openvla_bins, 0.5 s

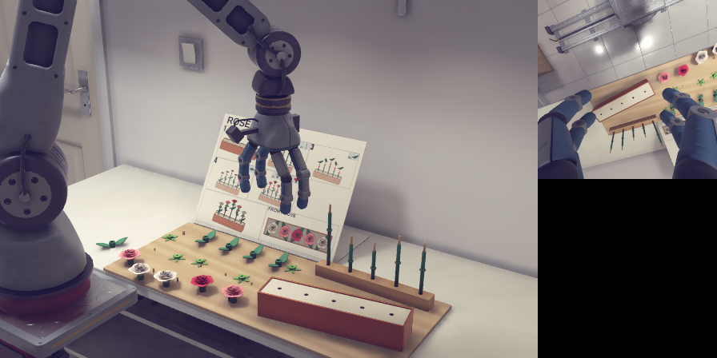R 7 24 1259, 0 93 36, -60 -29 75, 99, tips 18 -58 147, 18 57 147, -18 57 147, -18 -57 147. Base. Camera 802, 0 -93 -37

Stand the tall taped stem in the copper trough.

160 129 188 128 196 155 135 128 137 128 128 114 128 128 114 128 128 142 128 128 128 128
